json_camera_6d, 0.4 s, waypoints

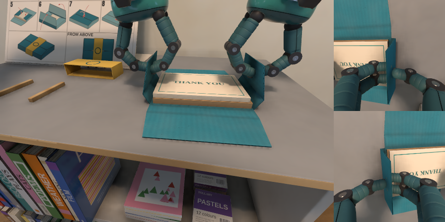R 146 -64 288, -17 83 53, -98 -20 1, 0, tips 0 -14 129, 12 3 130, -12 3 131. L -24 -74 302, 17 86 48, -97 5 25, 0, tips 0 13 129, 12 -4 131, -12 -3 130. Base. Head 11 32. Camera 190, 0 -85 -52
{"right": {"position": [0.146, -0.064, 0.288], "rotation": [-0.111, 0.517, -0.848, -0.980, -0.200, 0.007], "gripper": 0.000, "thumb": [0.000, -0.014, 0.129], "index": [0.012, 0.003, 0.130], "middle": [-0.012, 0.003, 0.131]}, "left": {"position": [-0.024, -0.074, 0.302], "rotation": [-0.192, 0.510, -0.838, -0.966, 0.050, 0.252], "gripper": 0.000, "thumb": [0.000, 0.013, 0.129], "index": [0.012, -0.004, 0.131], "middle": [-0.012, -0.003, 0.130]}, "base": [0.000, 0.000, 0.000], "head": [0.192, 0.553]}

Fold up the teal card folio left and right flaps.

{"right": {"position": [0.145, -0.062, 0.288], "rotation": [-0.110, 0.515, -0.850, -0.979, -0.203, 0.004], "gripper": 0.006, "thumb": [0.000, -0.018, 0.129], "index": [0.012, 0.007, 0.131], "middle": [-0.012, 0.006, 0.131]}, "left": {"position": [-0.023, -0.073, 0.302], "rotation": [-0.197, 0.509, -0.838, -0.965, 0.052, 0.258], "gripper": 0.006, "thumb": [0.000, 0.017, 0.129], "index": [0.012, -0.008, 0.131], "middle": [-0.012, -0.007, 0.131]}, "base": [0.000, 0.000, 0.000], "head": [0.192, 0.552]}
